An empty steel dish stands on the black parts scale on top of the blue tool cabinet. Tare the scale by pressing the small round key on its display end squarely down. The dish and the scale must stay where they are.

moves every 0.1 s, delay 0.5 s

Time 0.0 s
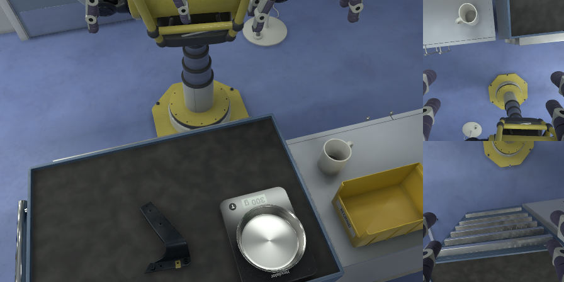C557 R452646442500600500599500514202t529383735i529616735m471616735r471384735e363607505 L553639433500600500401500486202t530617735i529383735m471383735r471617735e592603533

hold
Lt500488505i500506503m500506503r500493503
Lt500441516i500530511m500522509r500478509
Lt500392510i500564516m500568516r500429516
Lt500362482i500582511m500586512r500414512
Lt500385462i500571503m500575504r500422502
Lt500436468i500539499r500459498
Lt500469479i500512500m500514498r500488499
Lt498474481i500522498m500504498r500498499
Lt493492492i500548482m500507486r500493486
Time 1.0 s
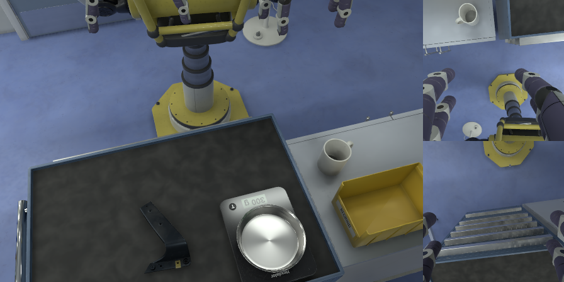C557 R452646442500600500599500514202t529383735i529616735m471616735r471384735e363607505 L553639433500600500401500486036t530503745i529442751m471443751r471556751e592603533

Lt480516501i500540456m500508460r500492459
Lt474534503i500533432m500497435r500504434
Lt478534504i500525433m500494444r500507443
Lt493517500i500508460m500495469r500505469
Lt497507499i500494493m500493493r500505488
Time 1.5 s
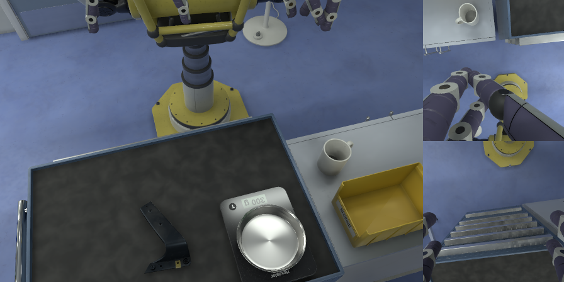C557 R452646442500600500599500514202t529383735i529616735m471616735r471384735e363607505 L553639433500600500401500486000t528466731i529451751m471488745r471511746e592603533

Lt498502500i500497496m500497494r500503494
Lt499500500i500498496r500502496
L497500494499499500500t500498500e500503494
L493500485498498501500t500498500i500501498e501507485
L487501474497498501500t500500501e500513473
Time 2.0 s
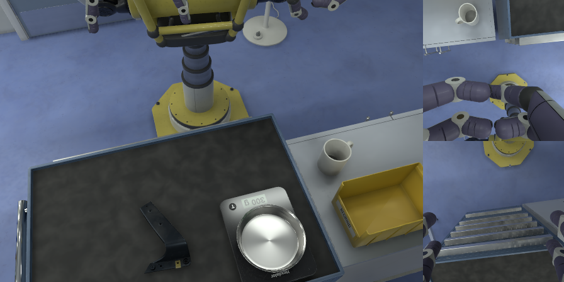C557 R452646442500600500599500514202t529383735i529616735m471616735r471384735e363607505 L553639433500600500401500486000t502501733i529483678m471484679r471516677e592603533

L483502465496497502500e499519463
L478503457495495502500e490520460
L476505451494495503500t500500501i500501499e479516465
L474506450493495503500
L475507451492495502500
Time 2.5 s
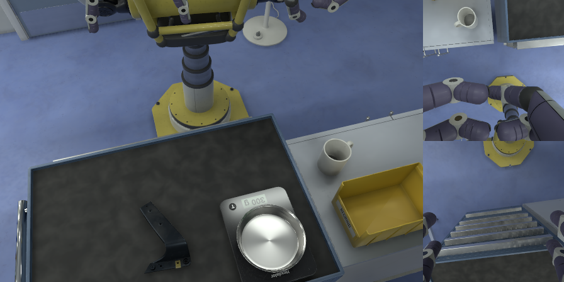C557 R452646442500600500599500514202t529383735i529616735m471616735r471384735e363607505 L550638427499600497401499484000t500500733i529481674m471482673r471518673e592606527

L476509450492495502500
L475511449492495502500
L475513450492494502500
L475515451491494502500
L476517452491495502500
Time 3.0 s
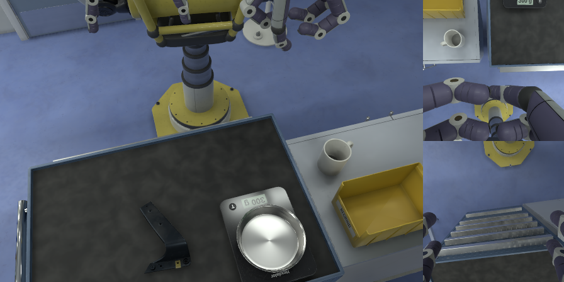C557 R452646442500600500599500514202t529383735i529616735m471616735r471384735e363607505 L538640402495599488403493476000t500500735i529482673m471482673r471518673e580615508

L476520453491495502500
L476524453491494502500
L477527454491494502500
L479531456492495502500
L481535460492495502500
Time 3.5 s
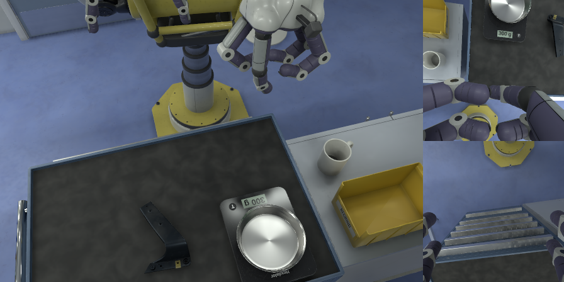C557 R452646442500600500599500514202t529383735i529616735m471616735r471384735e363607505 L526648376493597477407485468000t500500735i529482673m471482673r471518673e562628491

L483537465492495502500e522502496
L485536471492496502500
L488532477494498502500
L492527484
L495522489
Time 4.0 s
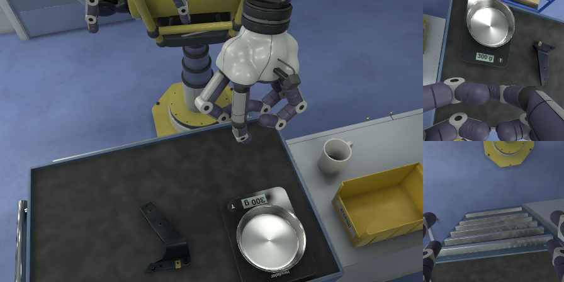C557 R451646442500600500599500514202t529383735i529616735m471616735r471384735e363607505 L515663353492593465411478461000t500500735i529482673m471482673r471518673e553640482

L498517493
L499509497
hold
L500500500
hold
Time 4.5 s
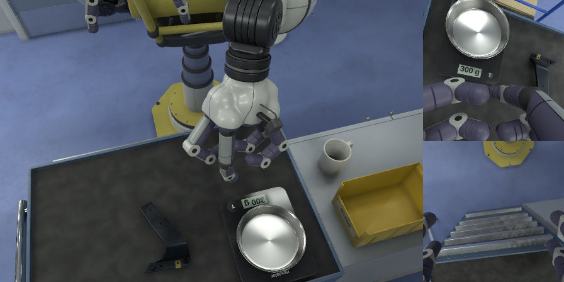C557 R452646442500600500599500514202t529383735i529616735m471616735r471384735e363607505 L509680342492591459413474459000t500500735i529482673m471482673r471518673e559643479

hold
L501506495
L503514489
L504523485
L503526485
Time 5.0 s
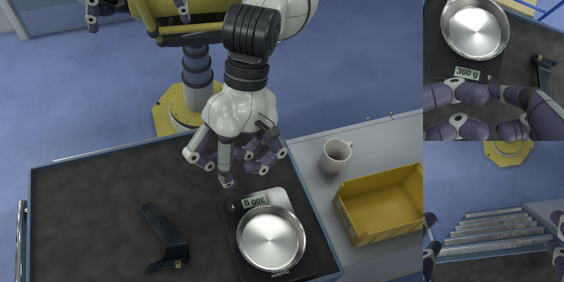C557 R452646442500600500599500514202t529383735i529616735m471616735r471384735e363607505 L509682341492591458413473459000t500500735i529482673m471482673r471518673e561643479

L502522490
L501515496
L501511500
L500508500
L500507500
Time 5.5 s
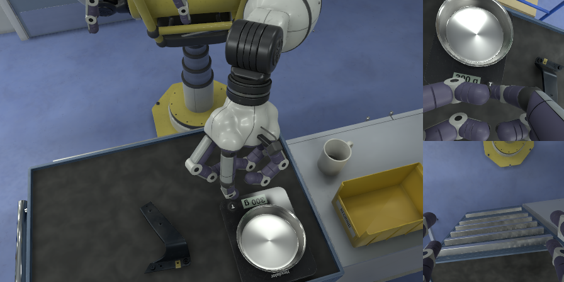C557 R452646442500600500599500514202t529383735i529616735m471616735r471384735e363607505 L511690336491591459413473459000t500500735i529482673m471482673r471518673e560649475

L500506500
L500505500
hold
L500500500
L500491500t499500500
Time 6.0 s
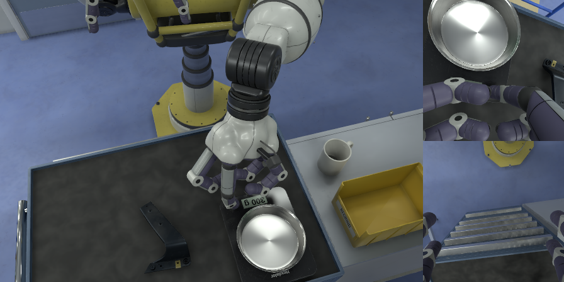C557 R452646442500600500599500514202t529383735i529616735m471616735r471384735e363607505 L511696335492590458413473459000t500500735i529482673m471482673r471518673e564649475

L501474504
L502457512
L504448521
L505449526e497476517
L506457527
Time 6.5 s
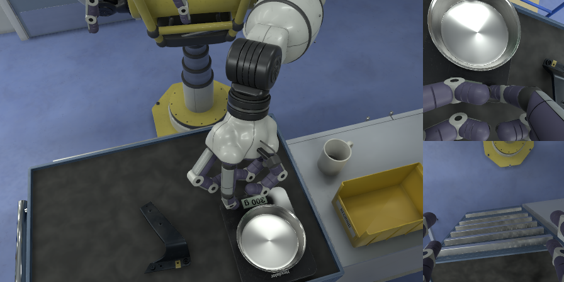C557 R452646442500600500599500514202t529383735i529616735m471616735r471384735e363607505 L511695335491590458413473459000t500500735i529482673m471482673r471518673e563649475

L506465527
L505478520
L503491509
hold
hold
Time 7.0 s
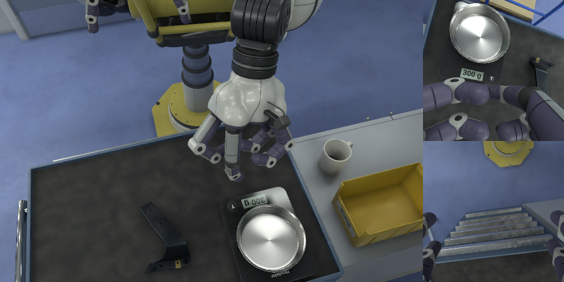C557 R452646442500600500599500514202t529383735i529616735m471616735r471384735e363607505 L513671345492590458413473459000t500500735i529482673m471482673r471518673e562639482

hold
Lt502507503i500498508m500498508r500502508
Lt507537510i500482536m500482536r500518536
Lt518575510i500444558m500443558r500556558
Lt524594498i500418548m500418548r500582548
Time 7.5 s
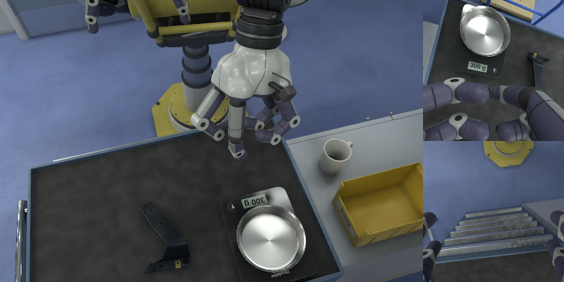C557 R451646442500600500599500514202t529383735i529616735m471616735r471384735e363607505 L514665350492590458413473459000t500500735i529482673m471482673r471518673e565635486

Lt517566493i500425521m500425521r500575521
Lt508532493
Lt505516494i500483498m500483498r500517498
hold
hold
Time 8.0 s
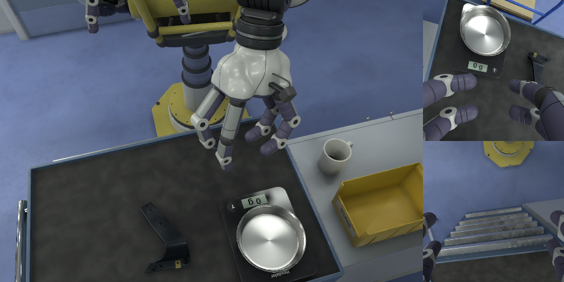C557 R452646442500600500599500514202t529383735i529616735m471616735r471384735e363607505 L514665350492590458413473459124t518577745i529427733m471427733r471573733e564635485

hold
hold
hold
hold
hold
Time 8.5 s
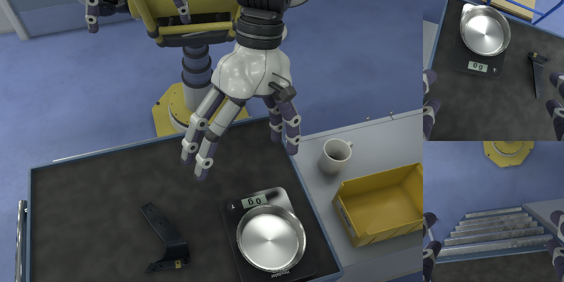C557 R452646442500600500599500514202t529383735i529616735m471616735r471384735e363607505 L514665351492591458413473459202t529616735i529383735m471383735r471617735e564635485

hold
hold
hold
hold
hold
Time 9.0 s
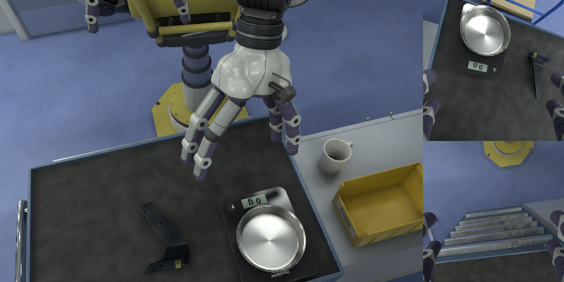C557 R452646442500600500599500514202t529383735i529616735m471616735r471384735e363607505 L514665350492591458413473459202t529617734i529383734m471383735r471617735e564635485

hold
hold
hold
hold
hold
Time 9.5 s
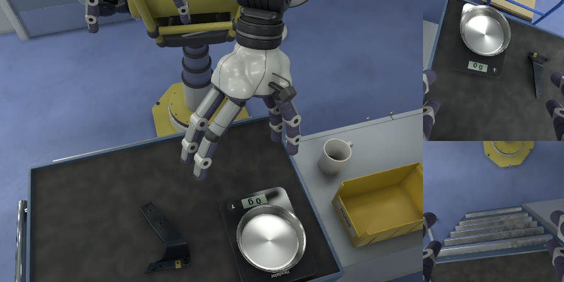C557 R452646442500600500599500514202t529383735i529616735m471616735r471384735e363607505 L514665350492591458413473459202t529617734i529383734m471383735r471617735e564635485

done
